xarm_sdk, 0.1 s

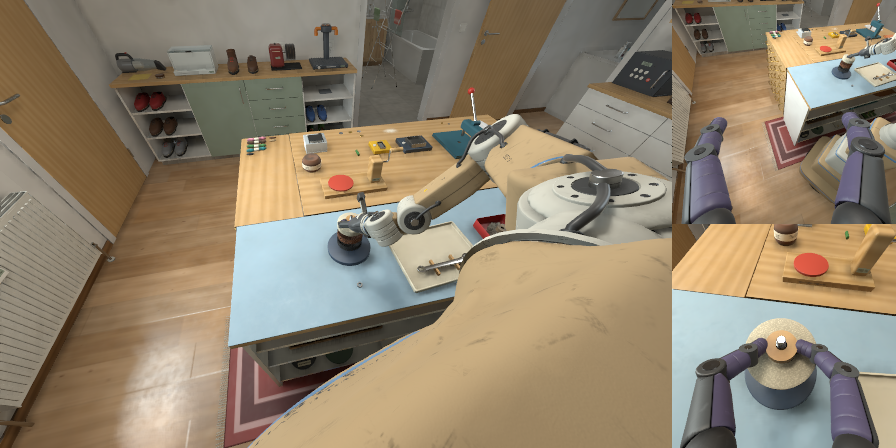R 423 -433 1011, 70 -30 -64, -40 -92 -1, 28, tips 0 -25 145, 0 19 146. L 297 491 1345, 55 -66 -51, -73 -67 8, 126, tips 0 75 146, 0 -74 147. Base. Head -42 48. Camera 57 -25 1583, 50 -46 -74, -67 -74 1
right.set_servo_cartesian([423.0, -432.8, 1010.5, -179.5, -50.0, -23.8])
right.set_gripper_position(188)
right.move_thumb(0.0, -25.4, 145.1)
right.move_index(0.0, 19.1, 146.1)
left.set_servo_cartesian([296.9, 491.4, 1345.0, 170.6, -59.1, -39.4])
left.set_gripper_position(850)
left.move_thumb(0.0, 74.5, 146.0)
left.move_index(0.0, -74.1, 146.5)
base.move(0.0, 0.0, 0.0)
head.move(-41.9, 48.5)

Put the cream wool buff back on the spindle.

right.set_servo_cartesian([421.6, -432.3, 1010.7, -179.6, -49.9, -23.7])
right.set_gripper_position(89)
right.move_thumb(0.0, -12.4, 141.1)
right.move_index(0.0, 0.1, 139.1)
left.set_servo_cartesian([296.7, 491.1, 1345.1, 170.6, -59.1, -39.4])
base.move(0.0, -0.1, 0.0)
